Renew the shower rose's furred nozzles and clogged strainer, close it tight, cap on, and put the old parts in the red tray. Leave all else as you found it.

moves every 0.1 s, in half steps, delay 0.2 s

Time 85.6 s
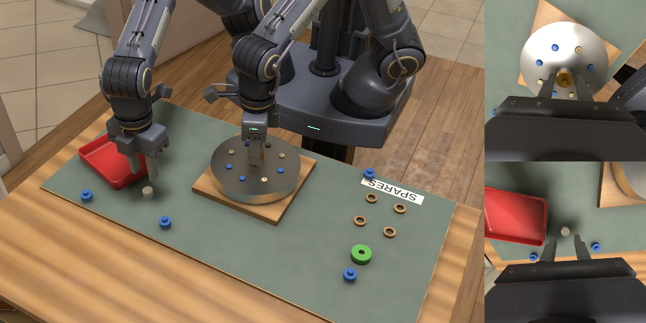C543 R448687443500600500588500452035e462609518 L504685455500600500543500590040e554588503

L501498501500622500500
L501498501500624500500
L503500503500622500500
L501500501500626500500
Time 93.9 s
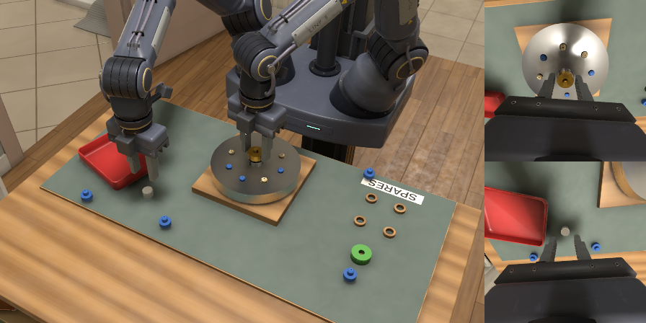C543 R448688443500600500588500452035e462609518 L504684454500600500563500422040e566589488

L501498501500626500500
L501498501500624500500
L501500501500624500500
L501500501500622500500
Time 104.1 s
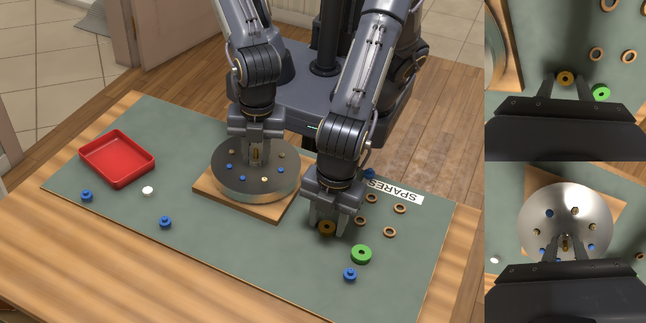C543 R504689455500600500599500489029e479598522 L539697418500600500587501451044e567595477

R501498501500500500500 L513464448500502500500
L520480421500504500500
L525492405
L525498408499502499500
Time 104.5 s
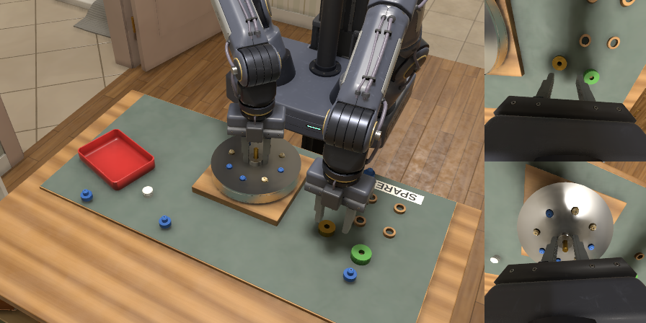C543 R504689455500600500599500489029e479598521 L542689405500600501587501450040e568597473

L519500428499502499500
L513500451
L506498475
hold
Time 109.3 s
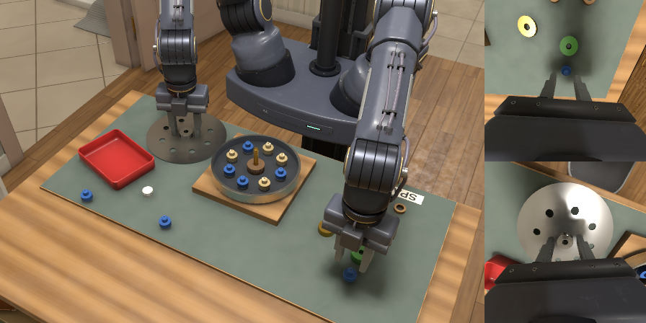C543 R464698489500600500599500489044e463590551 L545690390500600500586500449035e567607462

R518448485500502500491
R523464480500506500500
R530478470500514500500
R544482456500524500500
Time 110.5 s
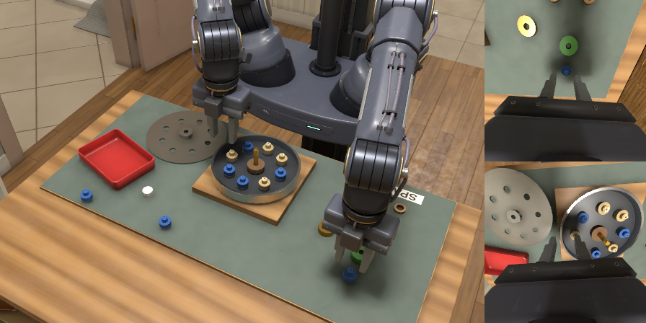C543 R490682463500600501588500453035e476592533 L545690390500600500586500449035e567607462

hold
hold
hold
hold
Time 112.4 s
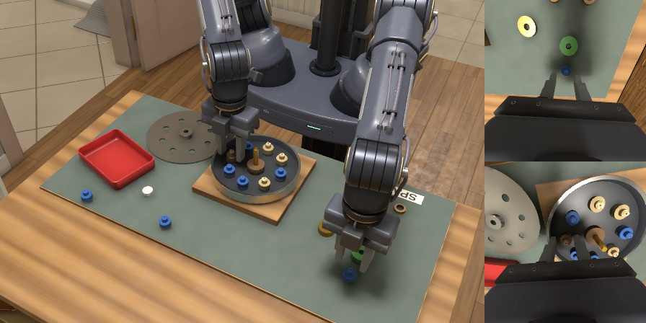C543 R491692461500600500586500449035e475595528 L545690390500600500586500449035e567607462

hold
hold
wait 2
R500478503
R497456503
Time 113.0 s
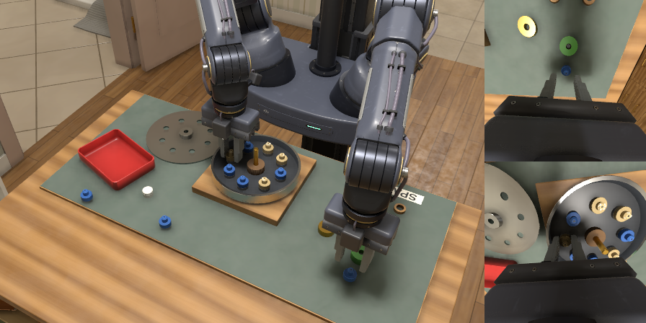C543 R491693461500600500587500452023e475595528 L545690390500600500586500449035e567607462

R482444504
R462450504500502500500
R431468507500508500500
R409488508500512500500
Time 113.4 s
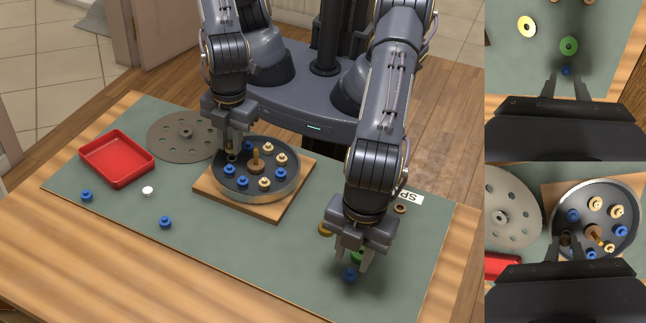C543 R489684462500600500587500452023e474592532 L545690390500600500586500449035e567607462

R398504508500514500500
R395508508499512501500
R392510508499512501500
R394510509500512500500
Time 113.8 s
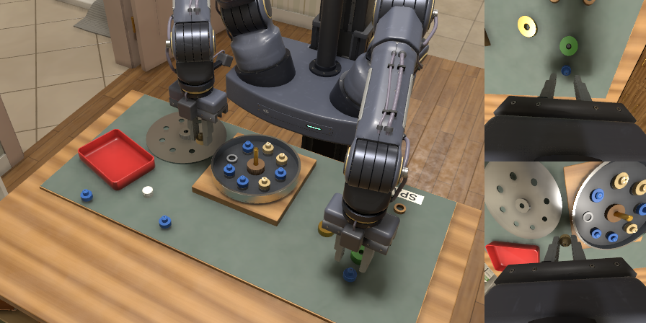C543 R470682463500600500583500444023e468593535 L545690390500600500586500449035e567607462

R394512509500512500500
R395512508499512501500
R395512508499512501500
R397510509500512500500
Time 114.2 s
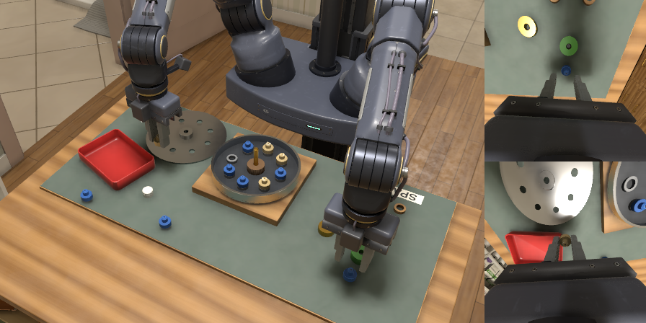C543 R445685464500600500577500437023e461597536 L545690390500600500586500449035e567607462

R404510508501512501500
R411508507501510501500
R431506507499508501500
R452504505499506501500
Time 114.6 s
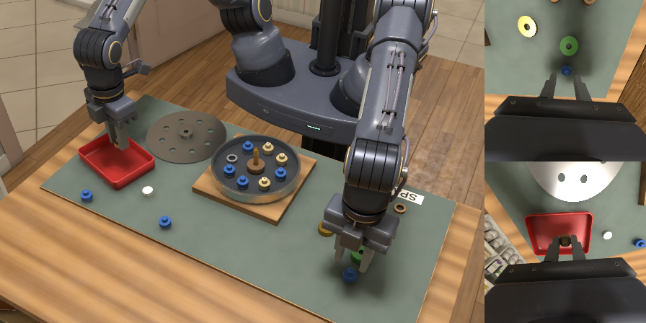C543 R426687466500600500572500431023e454602533 L545690390500600500586500449035e567607462

R477502503
R493500501
hold
hold
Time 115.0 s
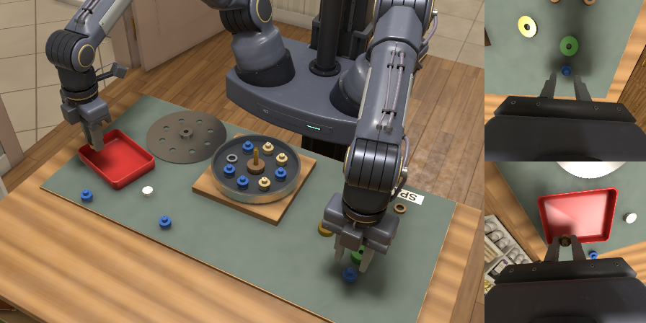C543 R417689466500600500570500428023e452605533 L545690390500600500586500449035e567607462

hold
hold
hold
R503498500
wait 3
R506516503
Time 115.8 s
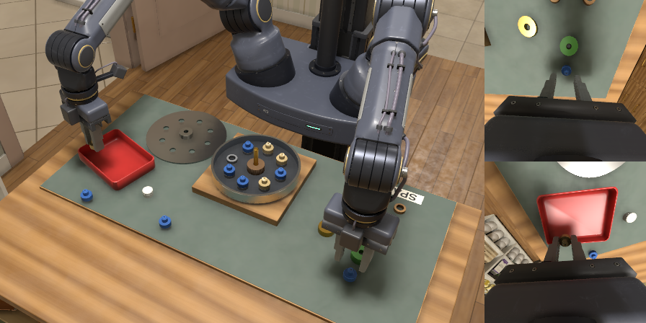C543 R417688466500600500570500428023e452605533 L545690390500600500586500449035e567607462

R506534503
R506542503
R503534503
R501526501
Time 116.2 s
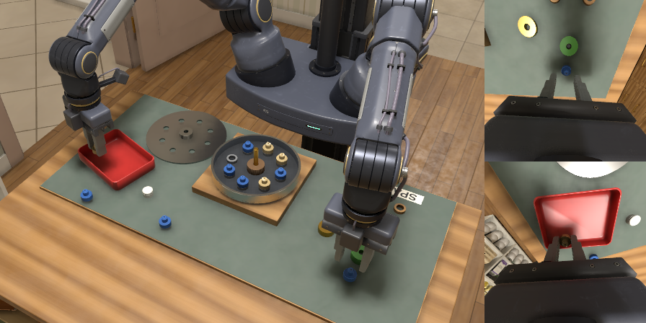C543 R418694466500600500570500428023e451606532 L545690390500600500586500449035e567607462

R501520501499500499513
R500512503
R500504503500500500500
R501498501
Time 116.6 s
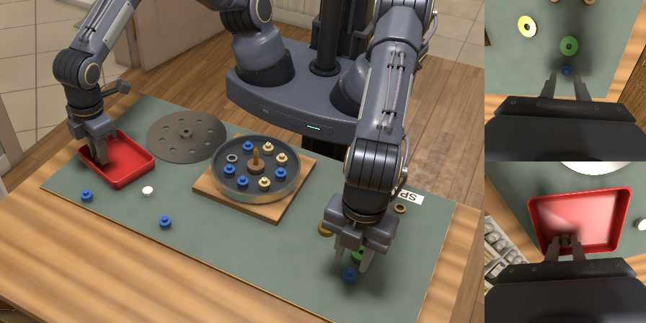C543 R418699466500600500570499428023e450607531 L545690390500600500586500449035e567607462

hold
hold
R500494503
R501478501
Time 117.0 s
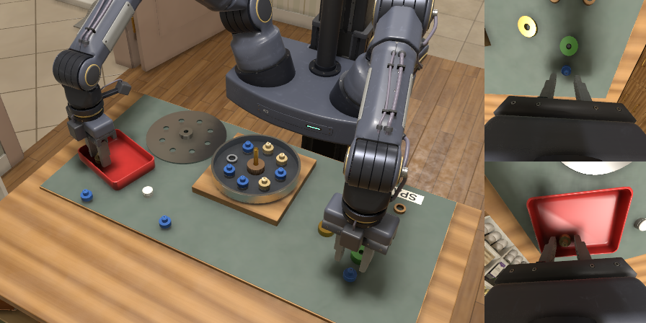C543 R418699466500600500570500428036e450607530 L545690390500600500586500449035e567607462

R503462500
R514458489
R526462475500498500500
R546472452500492500500
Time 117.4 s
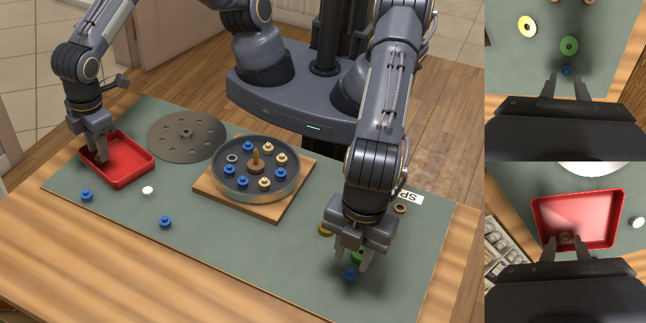C543 R419693466500600500570500428036e452606531 L545689391500600500586500449035e567607462

R560486438500486500500
R568494430500486500500
R570498428500488500500
R571498427500488500500
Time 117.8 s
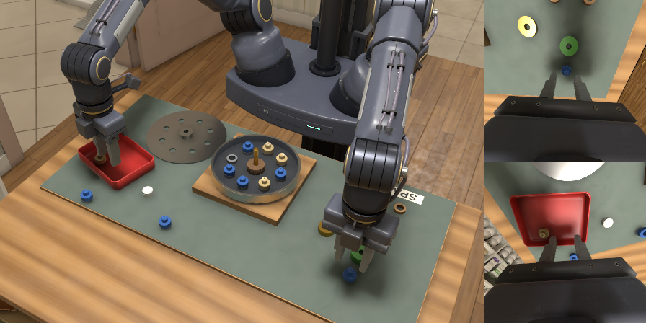C543 R430689453500600500575500434036e456608524 L545690390500600500586500449035e567607462

R573500426500486500500
R573498426500486500500
R570500428497488500500
R565500433497488500500
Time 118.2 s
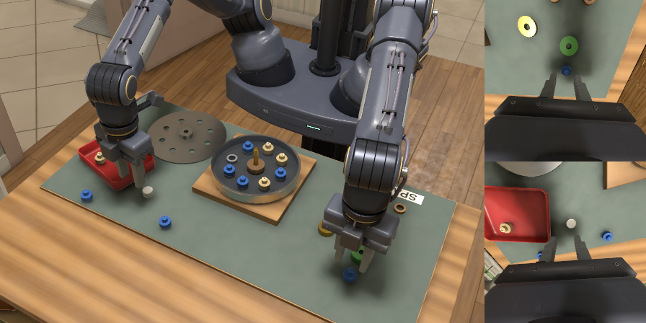C543 R445689437500600501581500442036e463615512 L545690390500600500586500449035e567607462

R558500440500488500500
R547498454500492500500
R533498468500494500500
R517498486
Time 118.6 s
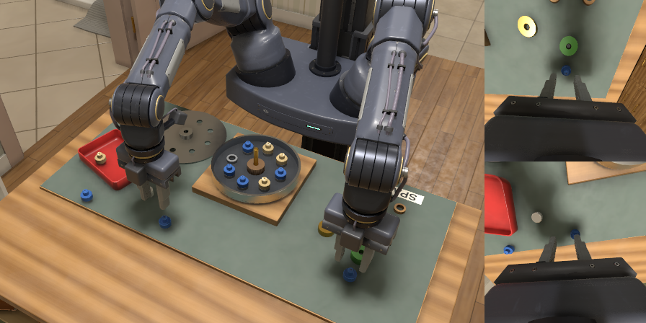C543 R457689424500600500585500448036e471625501 L545690390500600500586500449035e567607462

hold
hold
hold
hold
hold
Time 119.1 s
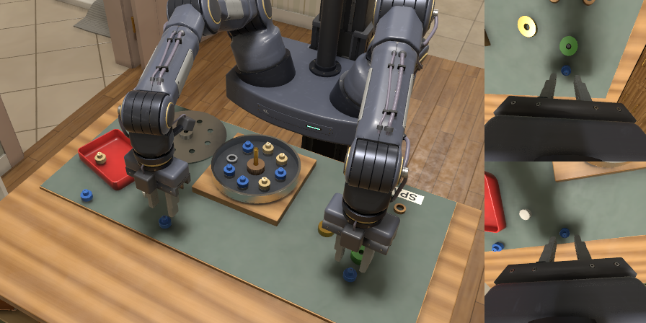C543 R459689421500600500586500449036e473627499 L545690390500600500586500449035e567607462

hold
R499498504
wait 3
R499514504
R497530503
R497538503
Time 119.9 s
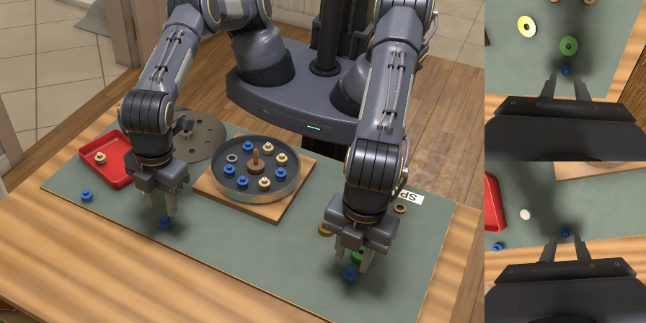C543 R459689421500600500586500449036e473627499 L545690390500600500586500449035e567607462

R499536501497500500500
R500530503
R500522503500500500465
R501512501500498500500
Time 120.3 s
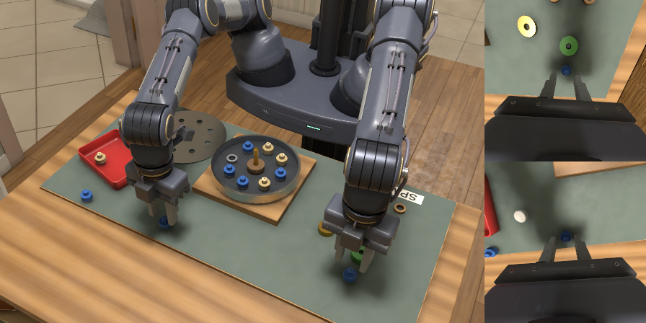C543 R459698421500600500586500449036e472628499 L545690390500600500586500449035e567607462

R501504501500494500500
hold
hold
hold
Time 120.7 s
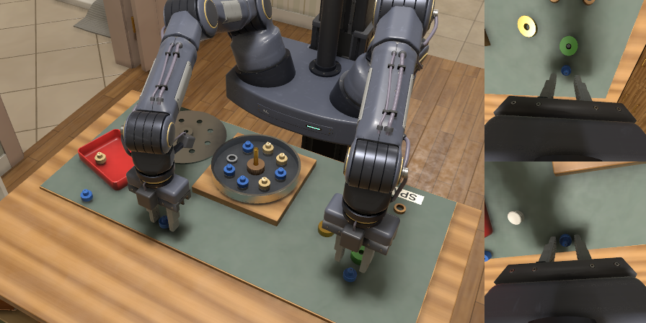C543 R459700421500600500588500452024e472630498 L545690390500600500586500449035e567607462

hold
hold
hold
R500476503
R501454507
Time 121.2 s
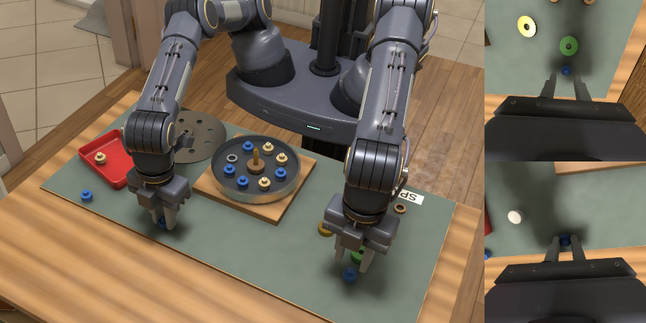C543 R459700421500600500587500452022e472630498 L545690390500600500586500449035e567607462

R511430517
R524426533
R541438553e498424549
R555458572e497414565
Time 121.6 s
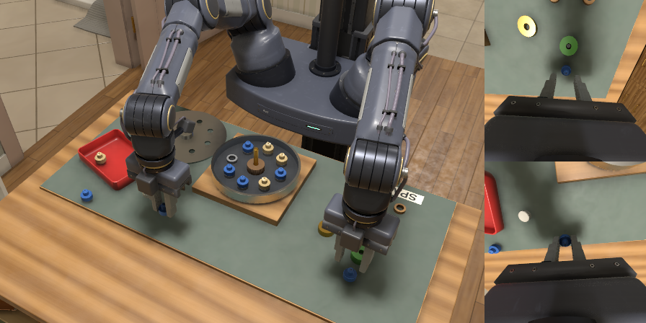C543 R461688424500600500587500452022e473622502 L545690390500600500586500449035e567607462

R565480582e502420568
R567490585
R567496585
R567496585
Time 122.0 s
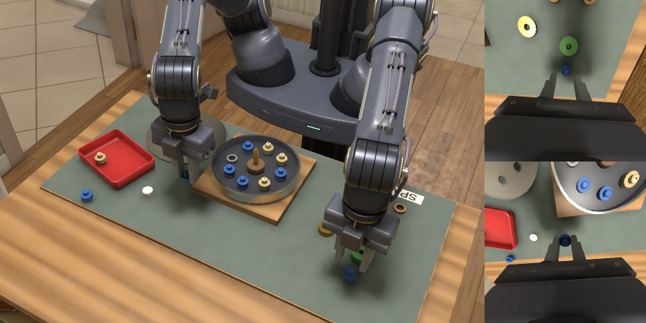C543 R474682440500600499587500452022e473604516 L545690390500600500586500449035e567607462

R563496581
R559496574
R545496560
R531498543
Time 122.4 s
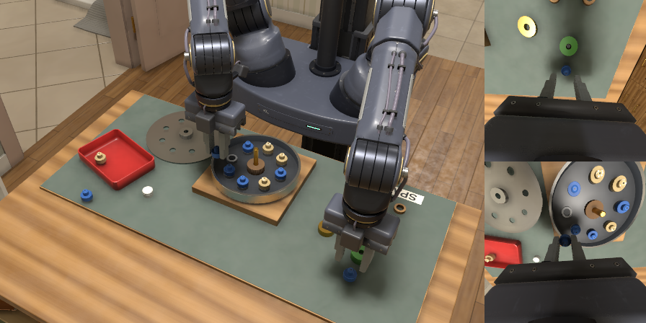C543 R487682456500600500587500452022e476594529 L545690390500600500586500449035e567607462

R515498521
hold
hold
R500500503
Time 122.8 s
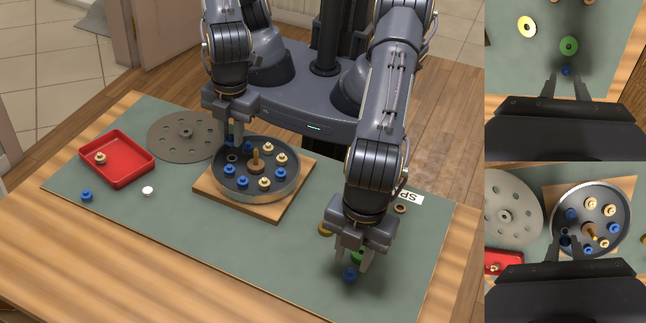C543 R491682461500600500587500452022e477592532 L545690390500600500586500449035e567607462

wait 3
R500512503
R500528503
R500534503
R500530503
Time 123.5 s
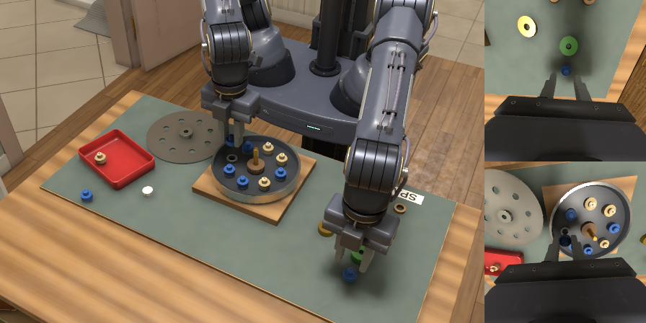C543 R492685462500600500588500452022e477592531 L545690390500600500586500449035e567607462

R501522504
R501518504
R501514501
R501512501
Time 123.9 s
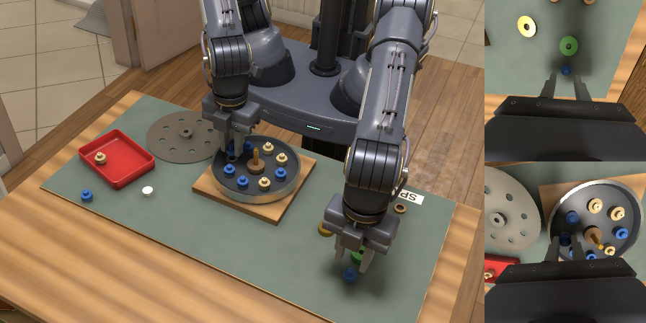C543 R492690462500600500587500452022e477593529 L545690390500600500586500449035e567607462

R500506503
R500504503
hold
hold
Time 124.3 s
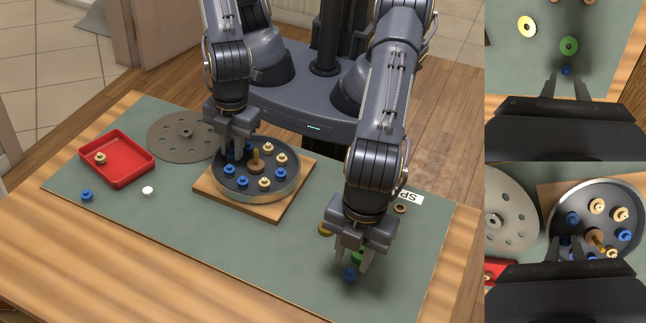C543 R492691461500600500587500452022e477594528 L545690390500600500586500449035e567607462

hold
hold
R503498503
hold
hold
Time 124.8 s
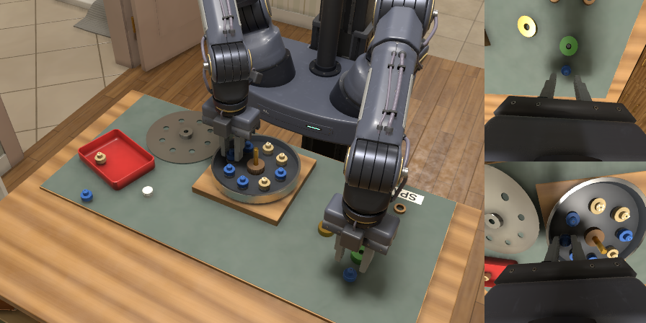C543 R492692462500600500587500452022e477594528 L545690390500600500586500449035e567607462

R503500503
R503502503500500500513
hold
R501502504
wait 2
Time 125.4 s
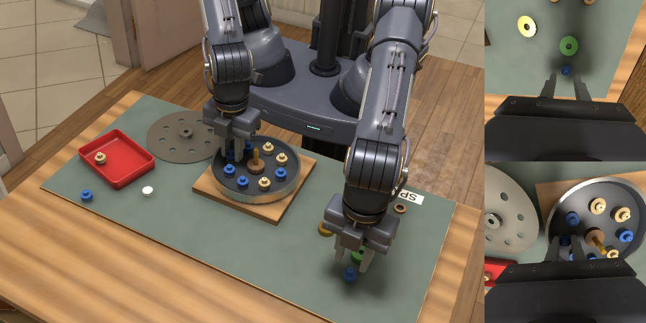C543 R492692461500600500587500452022e477594528 L545690390500600500586500449035e567607462

hold
R499494501
R499476501
R501454499
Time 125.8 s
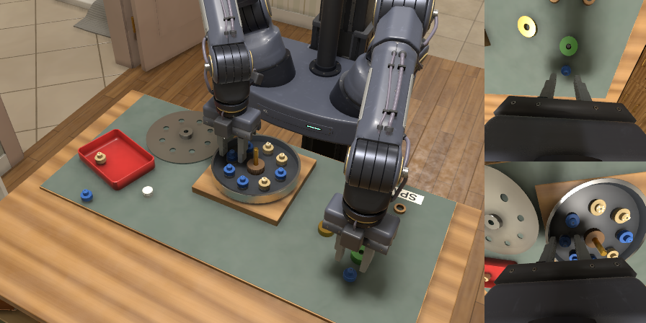C543 R492692462500600500587500452035e477594528 L545690390500600500586500449035e567607462

R510434490
R521428476
R540444452500502500500
R557468432
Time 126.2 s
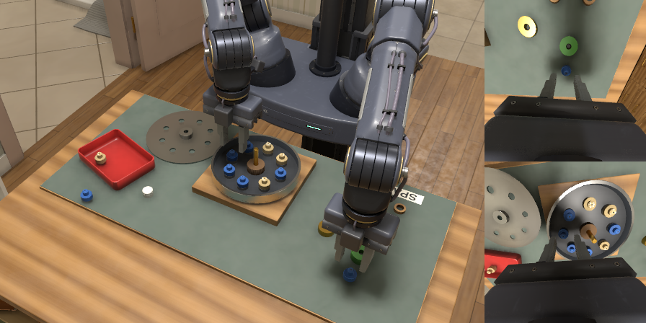C543 R495679458500600500587500451035e479592530 L545690391500600500586500449035e567607462

R564496425500504500500
R558512431
R538526454
R523530475
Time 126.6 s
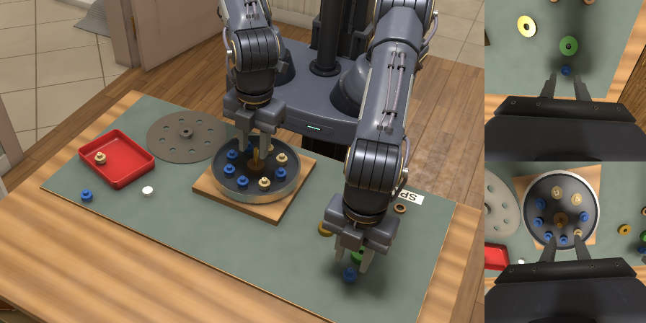C543 R507678443500600500586500449035e487599518 L545690390500600500586500449035e567607462

R509520492
hold
hold
hold
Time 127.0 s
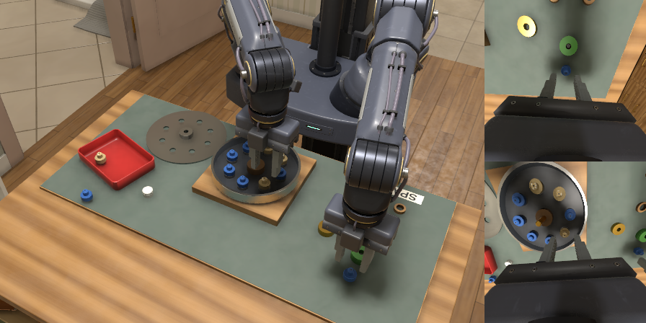C543 R509682440500600500586500449035e489602514 L545690390500600500586500449035e567607462

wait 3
R497500503
hold
hold
R499498501
hold
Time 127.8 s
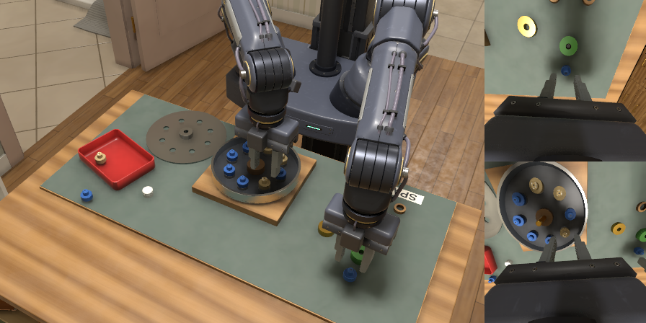C543 R508682440500600500586500449035e489602514 L545690390500600500586500449035e567607462

R500500503
R500514503
R499528504
R499536504
R500534503
R500530503
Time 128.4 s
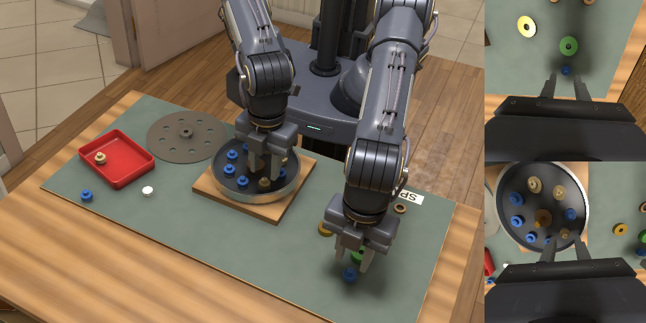C543 R508686440500600500586500449035e489603513 L545690390500600500586500449035e567607462

R500524503500500500465
R500514503500498500500
R500504503500496500500
R500498503499496499500
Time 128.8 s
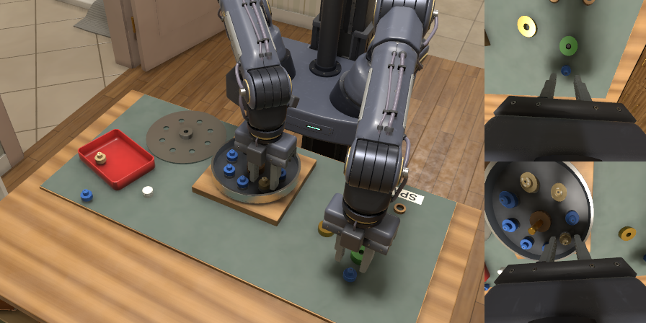C543 R508693441500600500587500450033e489605511 L545690390500600500586500449035e567607462

hold
hold
hold
hold
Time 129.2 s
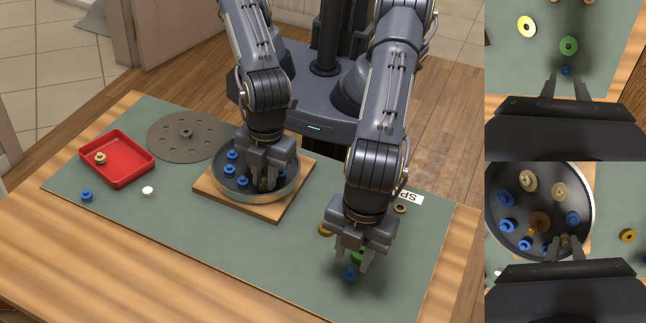C543 R508693441500600500587500451023e488604511 L545690390500600500586500449035e567607462

hold
R499476501
R497450503
R490424507
R477414514
R449428525500504500500e470476535
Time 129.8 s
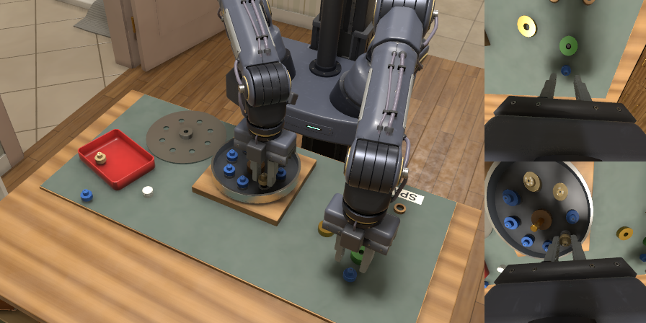C543 R508684441500600500587499451023e488602514 L545690390500600500586500449035e567607462

R425458535501510501500e457478539
R405488543501512501500
R401510547500512500500
R398522547500512500500
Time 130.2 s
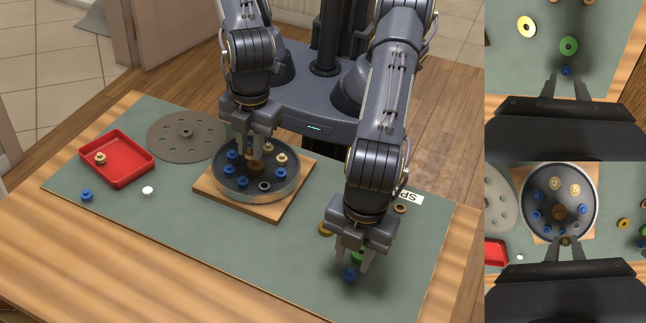C543 R494674447500600500585500447023e481596522 L545690390500600500586500449035e567607462

R399522546500510500500
R401522547500510500500
R401522547500512500500
R401520545500512500500
